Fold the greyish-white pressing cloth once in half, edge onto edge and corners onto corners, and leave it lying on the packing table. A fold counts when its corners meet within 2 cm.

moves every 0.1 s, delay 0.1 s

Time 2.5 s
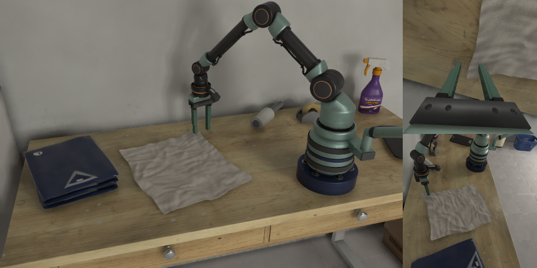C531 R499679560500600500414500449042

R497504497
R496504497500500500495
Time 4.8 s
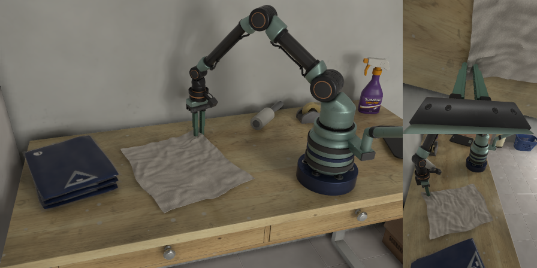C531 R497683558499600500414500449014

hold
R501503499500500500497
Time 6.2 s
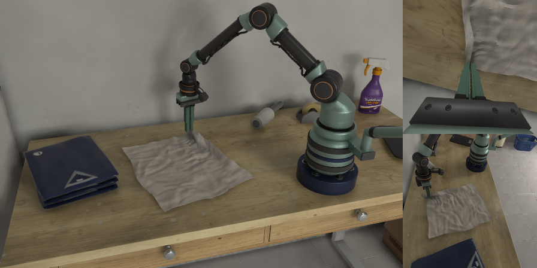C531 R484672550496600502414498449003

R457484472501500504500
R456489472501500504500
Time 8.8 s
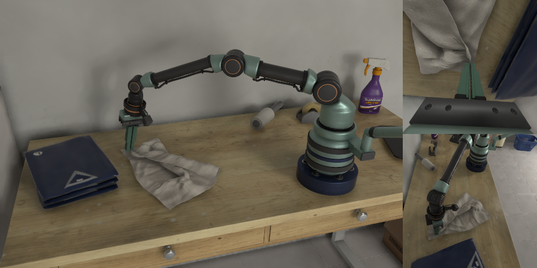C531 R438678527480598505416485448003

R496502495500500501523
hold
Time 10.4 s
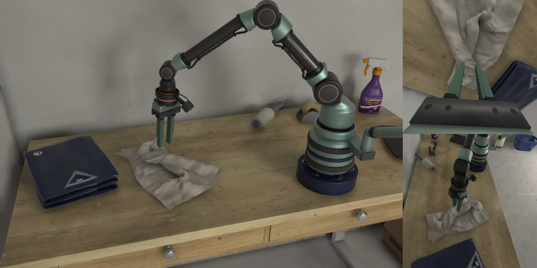C531 R475663506491600501431495427026

R546509477500493495500
R543514478500493495500
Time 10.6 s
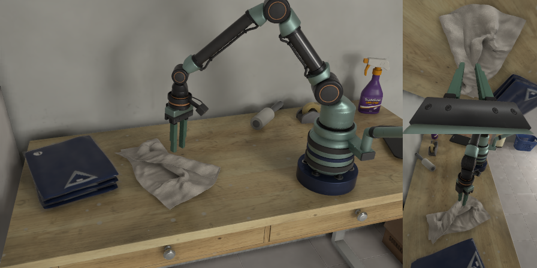C531 R486664501494600500435497424026

R539518481500493496500
R531520485500492496500
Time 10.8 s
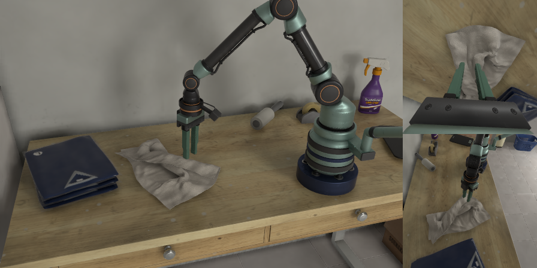C531 R494668496497600500440498420026

R522520489500492497500
R512514494500495498500
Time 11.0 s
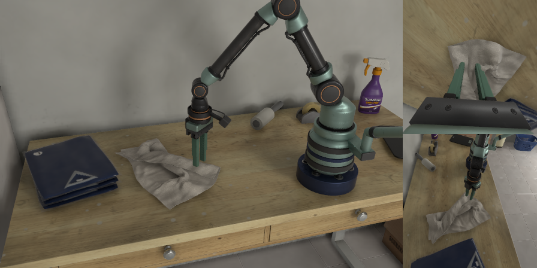C531 R499673494499600500445500417026

R504505498
hold
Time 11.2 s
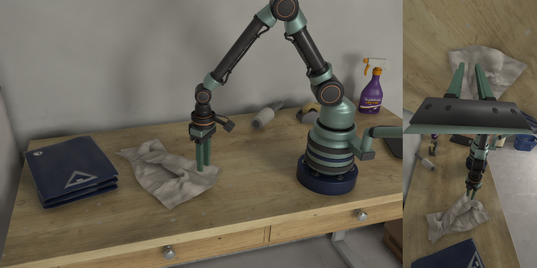C531 R500674493500600500446500416026

R500500500
hold
R499508506
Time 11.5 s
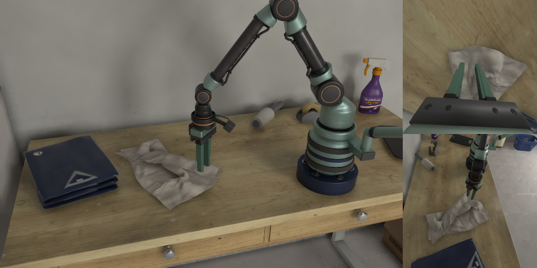C531 R500674493500600500446500416026

R498518514
R499519512
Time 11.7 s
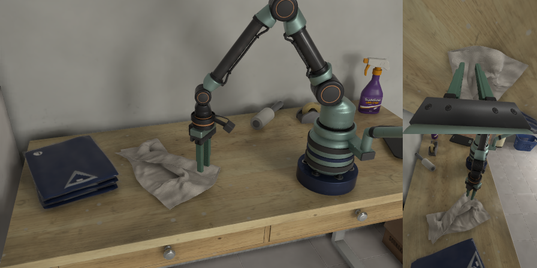C531 R500677495500600500446500416026

R500515505
R499510501
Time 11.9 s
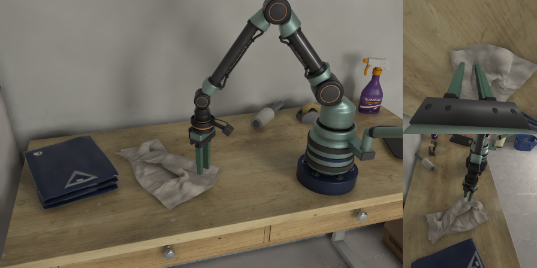C531 R500681497500600500446500416026

R499506500
R500503500500500500497
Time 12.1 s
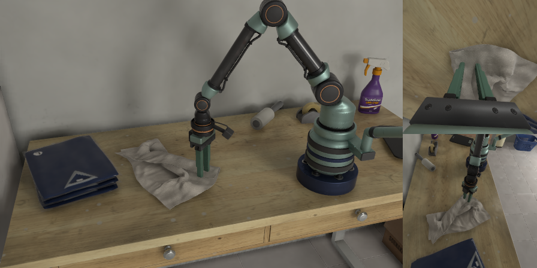C531 R500683497500600500446500416026

R500501500500500500508
hold
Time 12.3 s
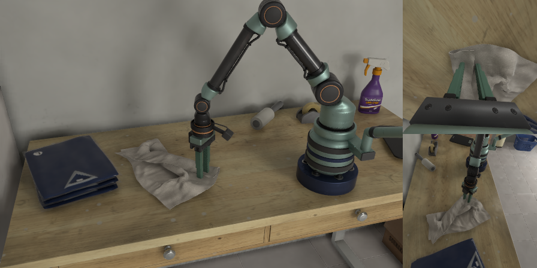C531 R500683497500600500446500416026

hold
hold
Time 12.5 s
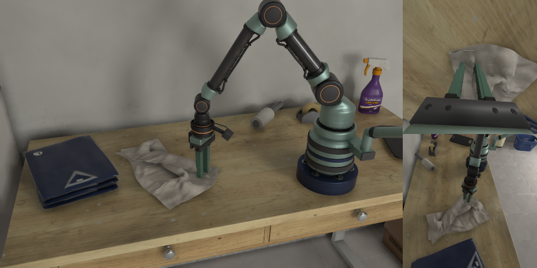C531 R500683497500600500446500416024

hold
R500501500
R500502500500500500495
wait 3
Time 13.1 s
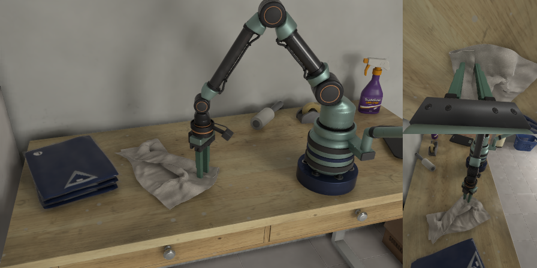C531 R500683497500600500446500416019

R500502500500500500495
hold
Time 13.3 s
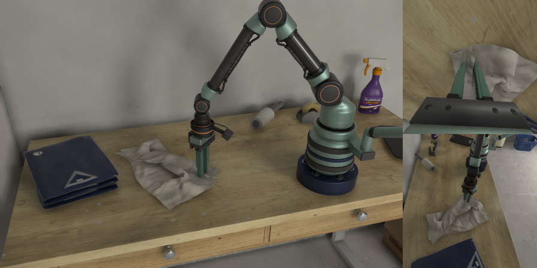C531 R500683497500600500446500416014

R500502500500500500496
hold
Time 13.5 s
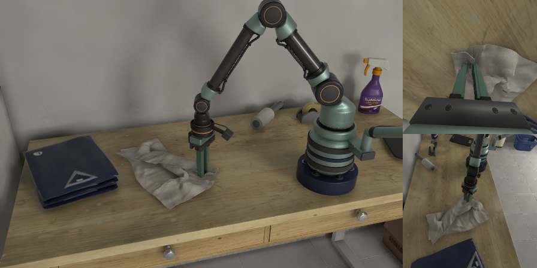C531 R500683497500600500446500416010

R500502500500500500497
hold
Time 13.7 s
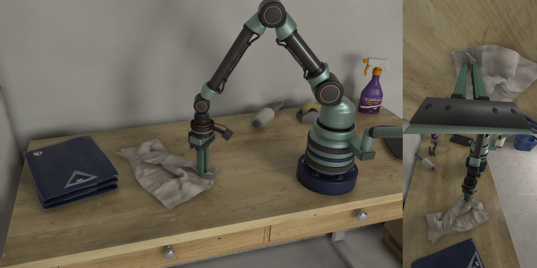C531 R500683497500600500446500416005

R501502500500500500497
hold
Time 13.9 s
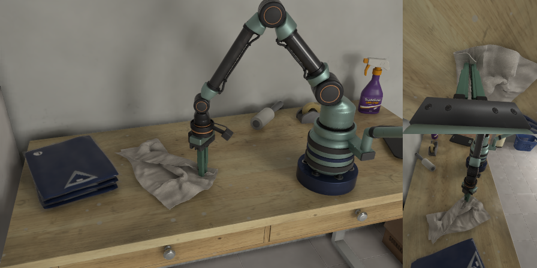C531 R500683497501600500446500416002

hold
hold
R499489496500503500500
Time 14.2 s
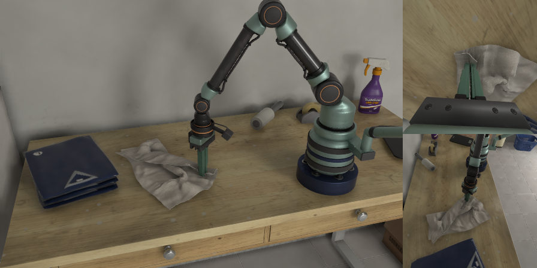C531 R500683497500600500446500416002

R497476491500507501505
R492467484500509501500
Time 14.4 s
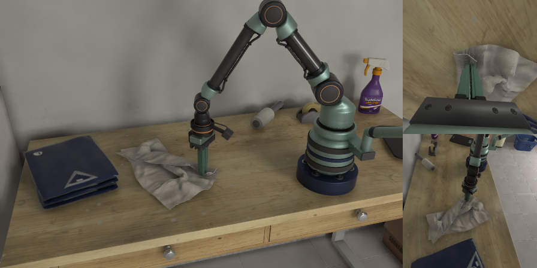C531 R499679496500600500443500418002

R487465477500509500500
R482473469500509499500
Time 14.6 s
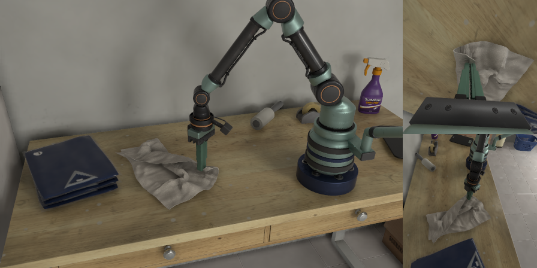C531 R497672492499600500437500422002

R477484463500509500500
R475497461500509500500
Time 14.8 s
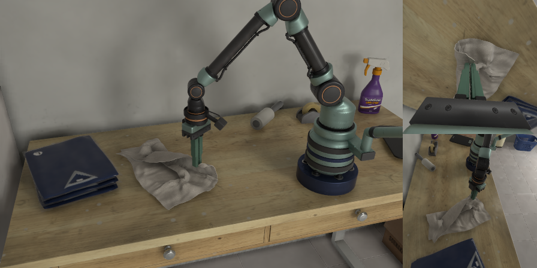C531 R493667485500600500432500427002

R475507464500509500500
R478512471500509501500
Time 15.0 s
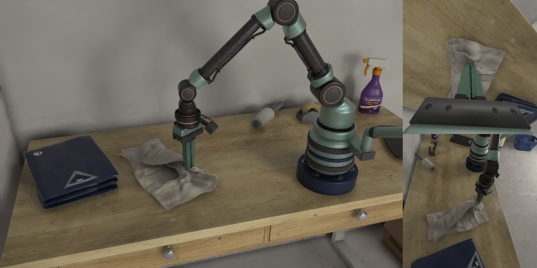C531 R487667476501600500427501431002

R482513478500509501500
R490508489
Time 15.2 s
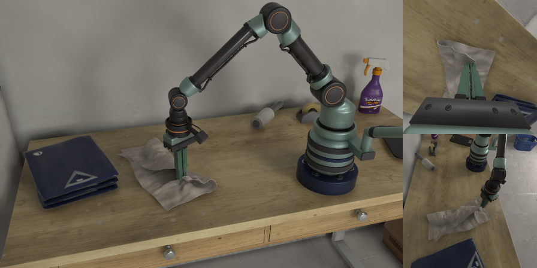C531 R482670471500600500422500437002

R497503497
hold
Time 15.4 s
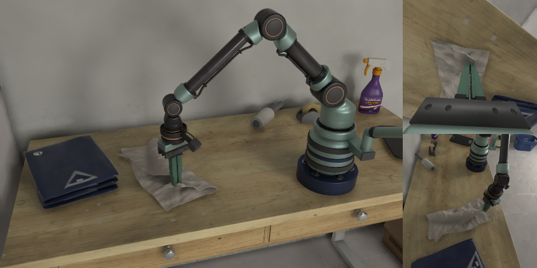C531 R481671469500600500421500439002

hold
hold
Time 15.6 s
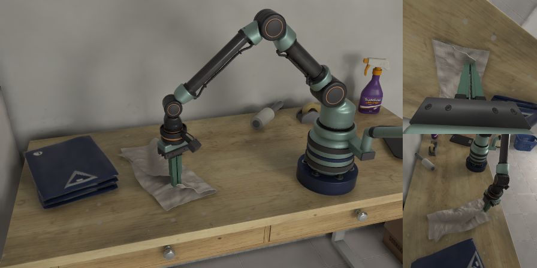C531 R481671469500600500421500439002

hold
hold
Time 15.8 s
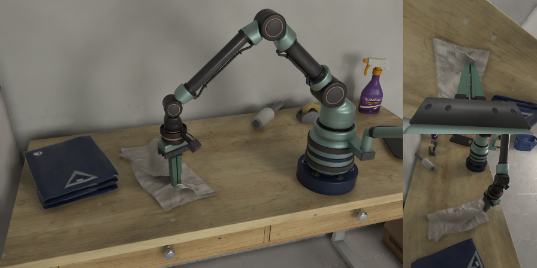C531 R481671469500600500421500439002

hold
hold
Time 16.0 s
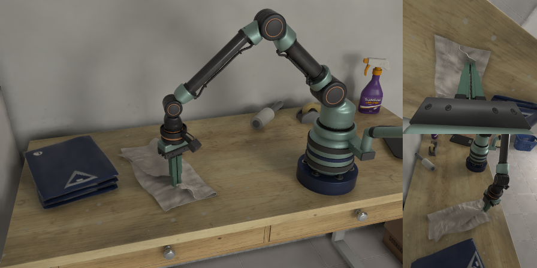C531 R481671469500600500421500439002

hold
hold
R491505495500504500500
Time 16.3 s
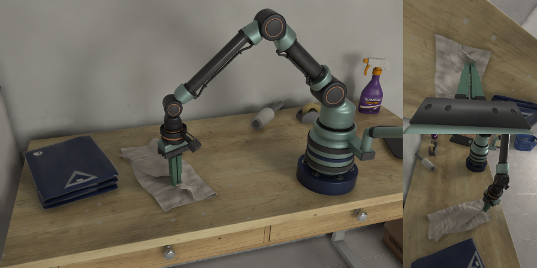C531 R481671469500600500421500439002

R482510491500507500500
R483512491500507500500
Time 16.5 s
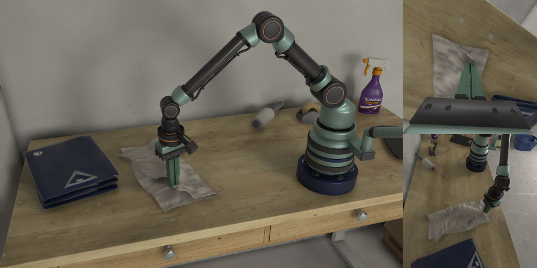C531 R477673467500600500418500443002

R488512492500507501500
R493512495500505501500
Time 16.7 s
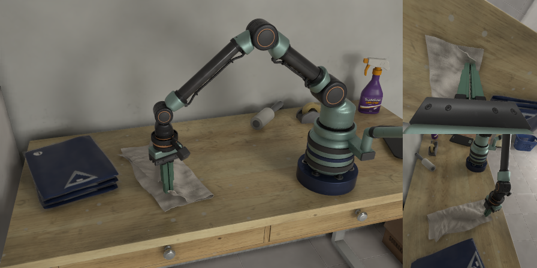C531 R474676465500600500415500448002

R496510498500503500500
R499506499
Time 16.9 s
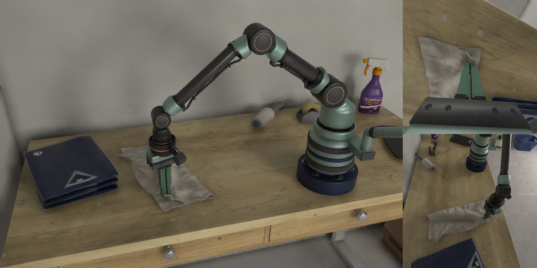C531 R473678465500600500414500450002

hold
hold
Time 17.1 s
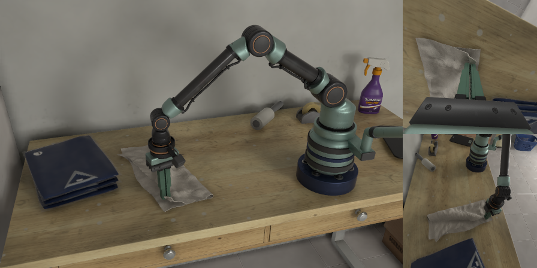C531 R473679465500600500414500450002

hold
R500500500500500501523
R500499500
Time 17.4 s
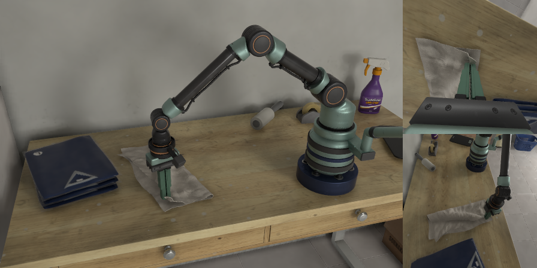C531 R473679465500600500414500450002

R500491500
R499482501500499500500
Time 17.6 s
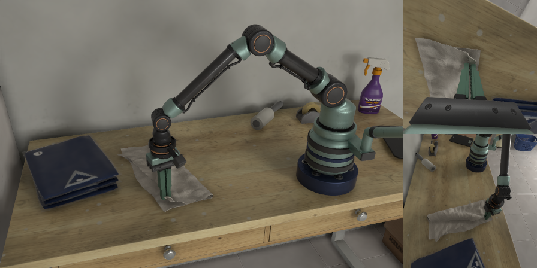C531 R473678465499600500414499450025

R498474504500494500500
R497471506500490500500
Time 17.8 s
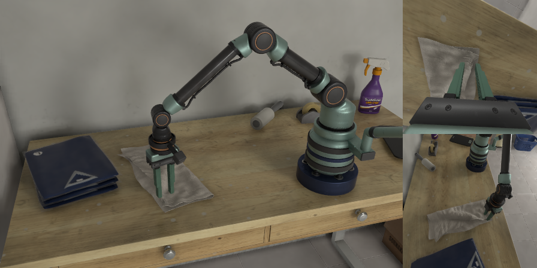C531 R473673465499600500415499448025

R498481505500493500500
hold
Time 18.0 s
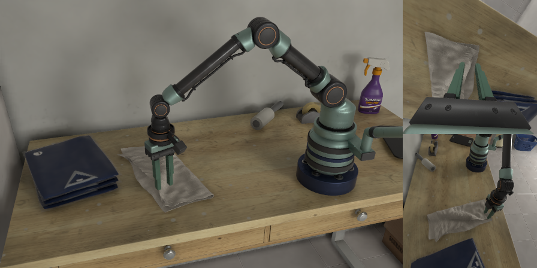C531 R472667466499600500419499442025

R500500500
hold
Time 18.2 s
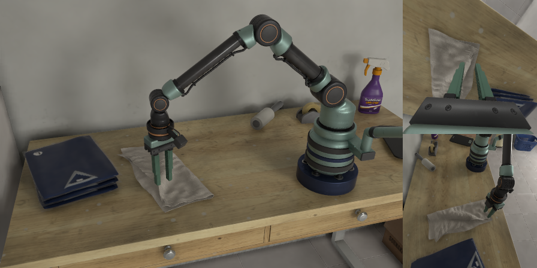C531 R472667467499600500419499441025

hold
hold
R494495511500494501500
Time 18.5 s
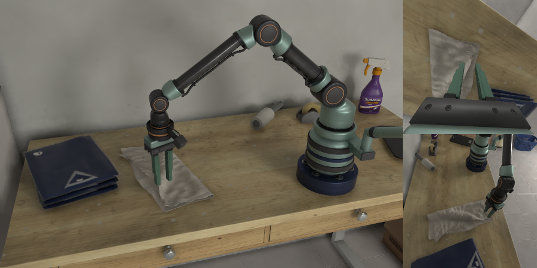C531 R472667466499600500419499441025

R488490522500488502500
R483490531500487503500
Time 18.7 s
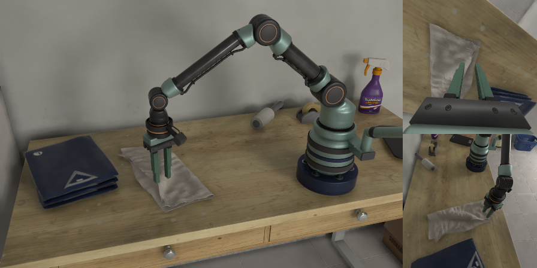C531 R470665471498600500425498434025

R480492537500487503500
R478495540501486503500
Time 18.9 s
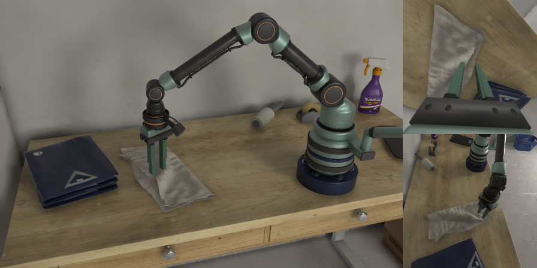C531 R465663479495600500432497427025

R476497541501486504500
R475500542501487504500
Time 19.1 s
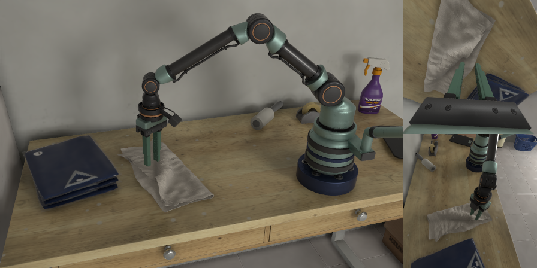C531 R460662488493600500440496420025

R475502542502487504500
R476504542502487504500
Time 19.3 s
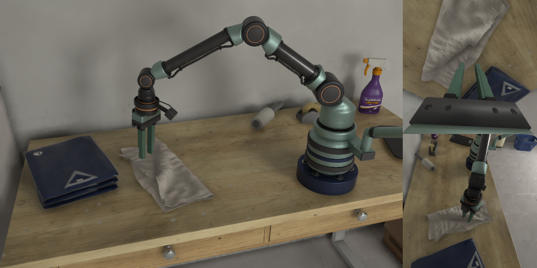C531 R455663498490600500448495414025

R476506542503487504500
R476509541503487504500
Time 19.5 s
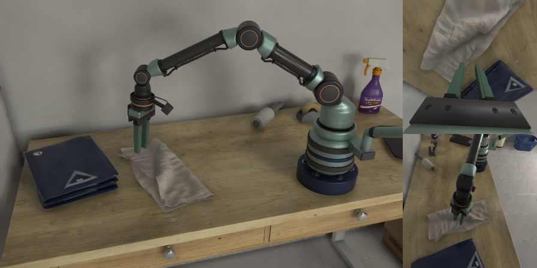C531 R450664507487599501457496410025

R477512540503487504500
R479515536504487503500
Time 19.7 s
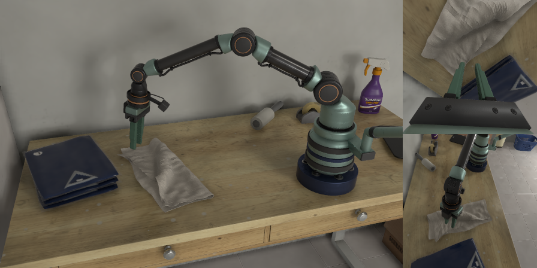C531 R445666516485599502467497406025

R482518532504487503500
R486518525504487503500
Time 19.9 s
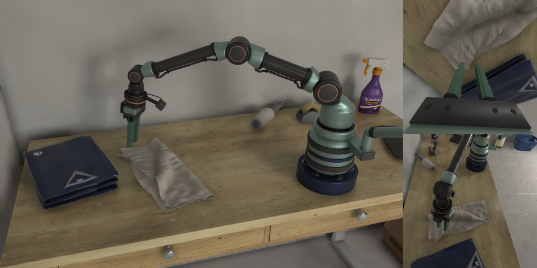C531 R441670523483598504476499403025

R490516517503487502500
R495510509502492501500
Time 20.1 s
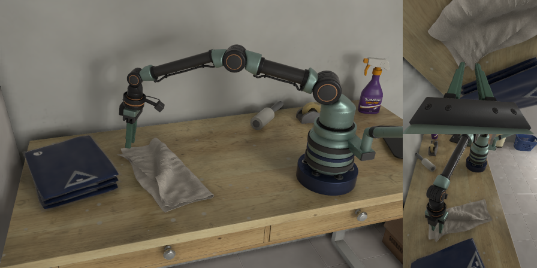C531 R439674527481598504486502401025

hold
hold
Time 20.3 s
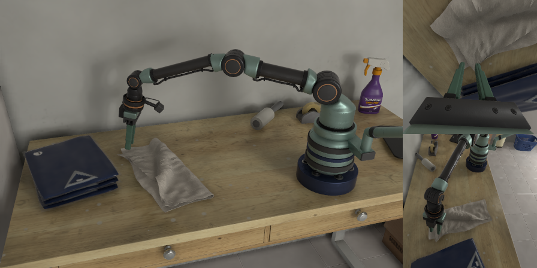C531 R439675528481598504489502401025

hold
R500501500500500500505
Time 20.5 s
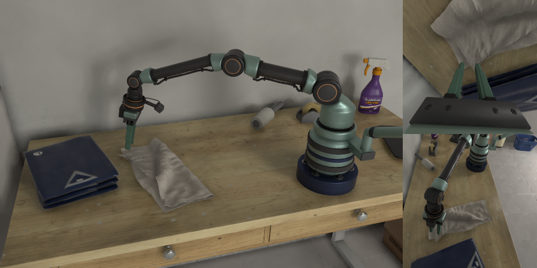C531 R439675528481598504488502401025

R499504500500499501500
R499505500501498501500
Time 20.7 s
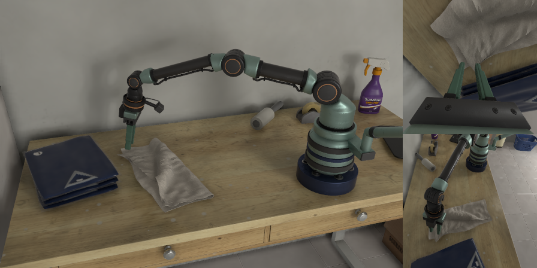C531 R438676528480598505489502401030

R499505500
R499506500500498501500
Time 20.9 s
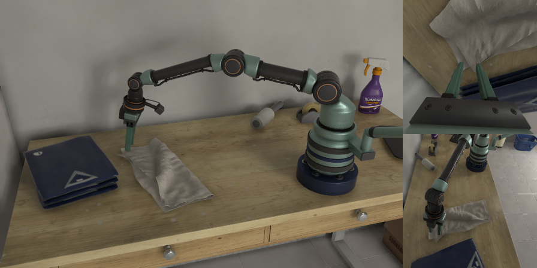C531 R438677528480598505490503401030

R500506500501498501500
R500505500
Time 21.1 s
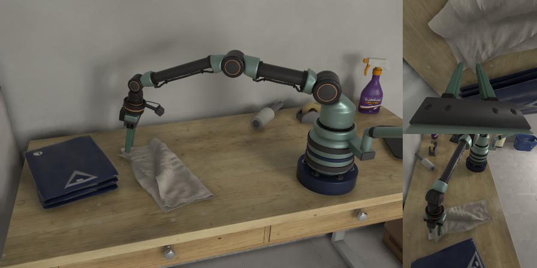C531 R438678528479598505492503400030

R499505501501498501500
R499506501
